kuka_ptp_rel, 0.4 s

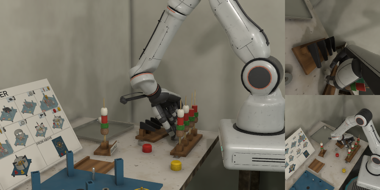R joints 18 26 124 -68 71 89, 356 -249 39, -43 8 -90, -17 -99 0, 17, tips 21 39 177, 25 93 178, 6 62 106, -14 57 94, -30 56 84. Torso joints 530. Base. Camera 278 1291 522, 13 -97 -21, -99 -13 0

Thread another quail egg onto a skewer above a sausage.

PTP_REL {A1 0.01, A2 1.91, A3 -0.28, A4 -0.28, A5 -1.34, A6 1.86}
GRIP(16.9)
SET_index({index_x 1.0, index_y -0.7, index_z 0.0})
SET_middle({middle_x -1.5, middle_y 0.2, middle_z 0.2})
